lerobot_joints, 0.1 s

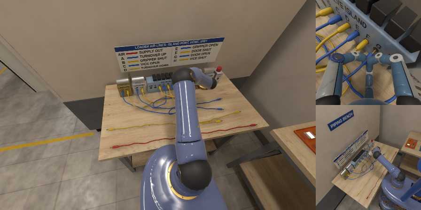R joints 3 61 -48 91 -74 -75 159, 653 -193 59, 67 39 -63, 36 -91 -19, 6, tips 0 -13 134, 5 3 128, -10 9 135. Torso joints 542. Base. Head -12 52. Camera 14 135 709, 60 -13 -79, -21 -98 0
{"j1.pos": 3.4, "j2.pos": 61.1, "j3.pos": -47.6, "j4.pos": 90.5, "j5.pos": -74.5, "j6.pos": -74.8, "j7.pos": 159.3, "grip.pos": 4, "thumb_x.pos": 0.0, "thumb_y.pos": -13.4, "thumb_z.pos": 134.4, "index_x.pos": 4.9, "index_y.pos": 3.1, "index_z.pos": 128.0, "middle_x.pos": -10.1, "middle_y.pos": 9.0, "middle_z.pos": 135.4, "t1.pos": 542.0, "forward.pos": 0.0, "left.pos": 0.0, "turn_left.pos": 0.0, "pan.pos": -12.0, "tilt.pos": 52.0}

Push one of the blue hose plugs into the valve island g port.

{"j1.pos": 3.4, "j2.pos": 61.3, "j3.pos": -47.5, "j4.pos": 89.6, "j5.pos": -74.5, "j6.pos": -74.5, "j7.pos": 160.0, "grip.pos": 0, "thumb_x.pos": 0.0, "thumb_y.pos": -8.6, "thumb_z.pos": 131.4, "index_x.pos": 5.7, "index_y.pos": 3.0, "index_z.pos": 129.8, "middle_x.pos": -4.2, "middle_y.pos": 3.7, "middle_z.pos": 130.4, "t1.pos": 542.0, "forward.pos": 0.1, "left.pos": 0.0, "turn_left.pos": 0.0, "pan.pos": -12.0, "tilt.pos": 51.9}
